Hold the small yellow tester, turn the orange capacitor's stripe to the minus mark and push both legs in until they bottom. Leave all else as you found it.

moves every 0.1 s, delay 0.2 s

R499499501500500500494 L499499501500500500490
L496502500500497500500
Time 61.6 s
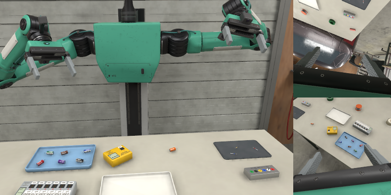C520 R426549430547567442430488429110e335566501 L577529434494555417597522507110e637532545

R500500501500500500495 L492507498501493501491
R501501499501501500500 L487514494503488501500
R504503497503503499494 L482520491504484501490
R506505495505506499500 L477522489503482502500
R509507493506508499494 L475523489503480502490
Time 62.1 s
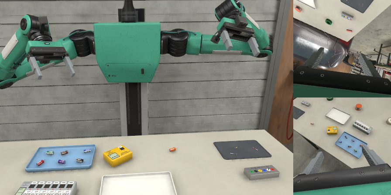C520 R426549429547567442429489430093e335566501 L572533432504557418595523520082e636539534

R510507493507509499500 L474522489504480502500e467524432
R511507492507509499494 L473522489504480502491e465511439
R510507492507508499500 L473522489504481502500e468501449
R510507493507508499500 L473522489504482501500e471488456
R510507493507508499494 L473522489504483502490e478468465
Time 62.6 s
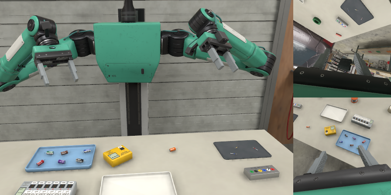C520 R432553424540573445420499441081e342566493 L559546425529564428581524554062e621554499

R510507493507508500500 L474521489503482502500e479453469
R510507493507509499500e510499490 L475521489504482502490e475450470
R511508492507509499500e517501486 L474523489504482502500e468457469
R510508491508509499500 L473524488504481503491e462466469
R511508492508509499500 L474523488504481503500e460476471
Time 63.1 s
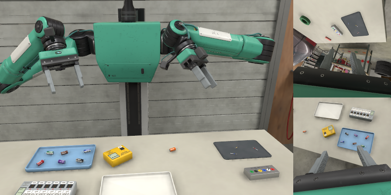C520 R437558420533580449411508455075e350565485 L544558419548569446558521579042e608537480

R511507492507509499500 L474522489504481502490e459481473
R511507492507509499500 L475522491504481502500e459490475
R511508492507509499500 L476522491504481503500e461497478
R511508492508509499500 L478522491504482503500e463501481
R512508492508508499500 L480522492504482502500e463501483
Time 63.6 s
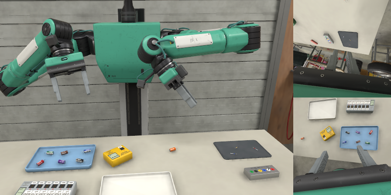C520 R443562414527586457405515472075e360565478 L531571412561574471526516595023e586524465

R511507492507508499500 L482521493504481502500e464497486
R511507492507509499500 L483520494504481503500e465496488
R511507492507509499500 L485519494504481503500e466495490
R512508492507509500500 L489519496504481502500e468495492
R512508492507509499500e513491491 L492519497503482502500e471498493
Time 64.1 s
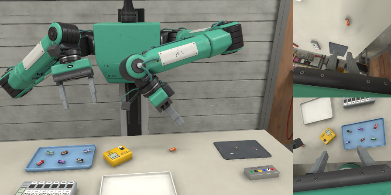C520 R449567409522591466403520490075e369565472 L521583408563577499490509599023e567522457

R511508492507509499500e510487492 L494518498503483503500e476501495
R508505492506508499500e511491493 L496515500503484502500e480502496
R508505495506506499500 L498512501503486502500e484503497
R507504496504505499500 L501509502502490501500e490504498
R505502497502503500500 L501506502501494501500e494505498
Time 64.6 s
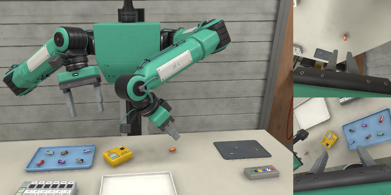C520 R454571405519595475403522508075e376561468 L517593406557578524459502591023e554521454

L501503502500497501500e496504498
R500499501500500500500 Le497502499
L500499501500500500500
hold
L500499501
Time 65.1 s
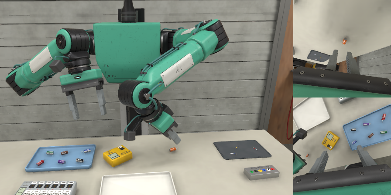C520 R456573403518596477403522512075e379561466 L517595407554579530451500587023e552521454

hold
hold
R500498502 L501498502
hold
L500498502
hold
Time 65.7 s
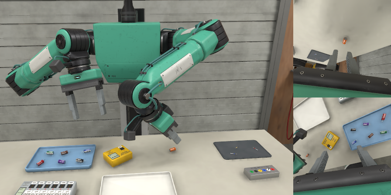C520 R456572403519596477403522512075e379561466 L518595407554579530451500587023e552521454

hold
L498502501
L497506500500501500500
L496511500
L496513500499502500500
L497513500
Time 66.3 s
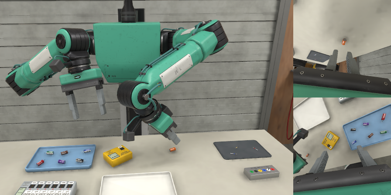C520 R456572403519596477403522512075e379561466 L517596407554579530452500588023e551522453

L499511501
L500508501
L500505501
L500503501
hold
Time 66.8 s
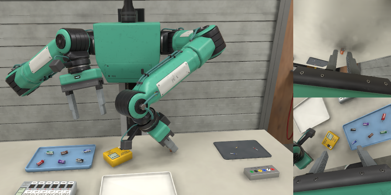C520 R456572403519596477403522512075e379561466 L516603406555579528454500589023e549526453

hold
L500499501500500500477
hold
hold
hold
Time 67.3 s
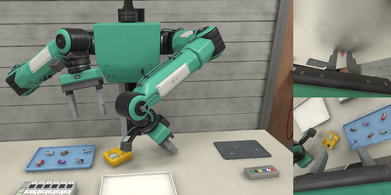C520 R456572403519596477403522512075e379561466 L515604406554579528453500589012e549527452

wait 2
R502501501501502500500 L499489501499500503500
R504503499503504499500 L498480501497501506500e509485503
R506505498505506499500 L496477501495501511500
R507506497506507499500e510494495 L493479501494501515500
R508508496507508499500e508490495 L491481500493502517500
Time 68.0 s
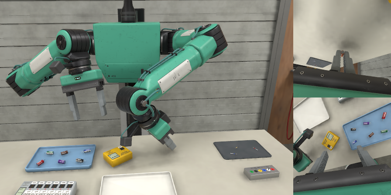C520 R457573403518596479404522515075e380561466 L515600406551582527454500589009e552523453

R507508495507508499500e510492495 L489483499493502517500
R507507496506508499500 L486484499493502517500
R508507496506508499500 L485486499493502517500
R508508496507508499500 L484487499493502517500
R508508496507508499500 L483489498493501517500
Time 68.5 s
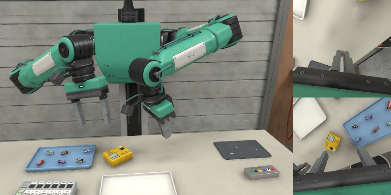C520 R460578400518598488407521531075e385559464 L510591406526596515458497591009e566517458

R508508495506508499500 L482491498493501517500
R508508495506508499500 L481493498493502517500
R507508496506507499500 L481494498493502517500e515508505
R507507497507507499500 L481495498493502518500
R506507497507508499500 L481496498493502518500
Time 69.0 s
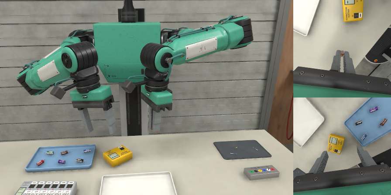C520 R465583397519598498414518547075e393559462 L500586404495600502462496592009e577519461

R507508496506508499500 L481499498493502517500
R506508496506508499500 L481500498493502517500
R505507497506508499500 L481501498493501517500
R504507498507508499500 L482502498493501517500
R504507498507508499500 L484503498492502517500e511522505
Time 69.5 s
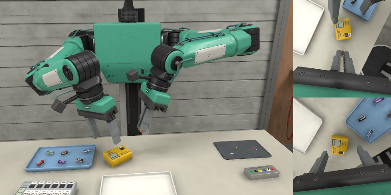C520 R469587395521597508422512561075e401559461 L490585403463593491467496594009e586526464

R503507499506508499500 L486505499492502517500e512525506
R502507499506508499500 L488506499493502517500e511529507
R502506500506507499500 L489507499494502516500e508529506
R501505500505506500500 L492507499494501514500
R500503501503505500500 L495505500495501510500
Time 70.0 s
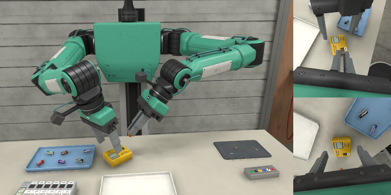C520 R471592393525595516432505573075e407559460 L482587402436575482471498596009e593538468

R499502501502503499500 L497503500497500507500
hold
hold
R499499502500500500500
hold
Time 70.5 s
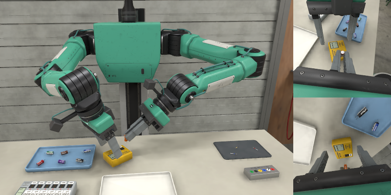C520 R471594392527594520438501578075e409559460 L480590401424562478472500596009e596547471

hold
hold
L498500502
L497500502500501500500
hold
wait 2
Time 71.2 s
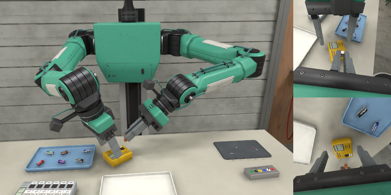C520 R471594393527594521438501578075e409559460 L479590401424562479473500596009e595547470

R499504503
R500510504 L498499501
R500515503 L495502501499502500500
R500515502 L492506500499505500500
R500513502 L493508500499506500500
R499509502 L495507501499505500500
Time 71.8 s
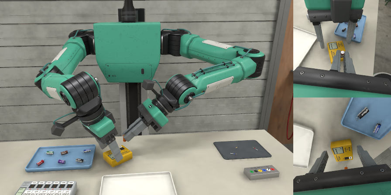C520 R472598393527594520438501578075e408561461 L478591401424561480474500597009e595548470

L497503501
R499500501
hold
R499499501500500500460
R499498502500500500460
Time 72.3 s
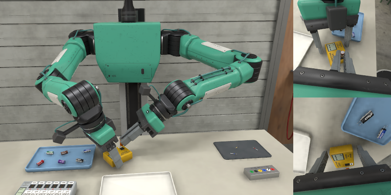C520 R472602393527594521438501578075e408564461 L476594401422561484481501598009e592552469

R499498502500500500460
R499499502500500500490
R499499501500500500490
R500499501500500500490
hold
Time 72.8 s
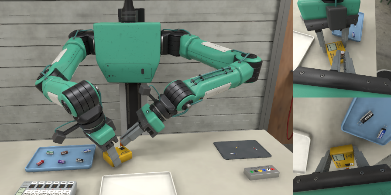C520 R472602393527594521438500578054e408563461 L476594401422561484481501598009e592552469

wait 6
L500500502
L500501503
L500501502
L499501502
L499501501
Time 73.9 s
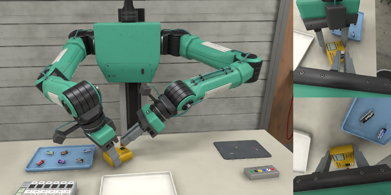C520 R472602393527594521438500578054e409563461 L477594401422561484480501598009e593552469

L499502501
L499503501
L499503501
L499504501
L499505501
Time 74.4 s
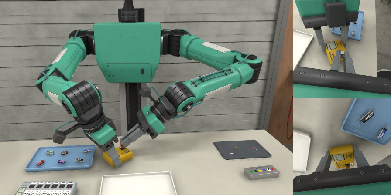C520 R472602393527594521438500578054e409563461 L477595401422561484481501598009e593553469

L499506501
L499506501
L499505501
L499503501
hold
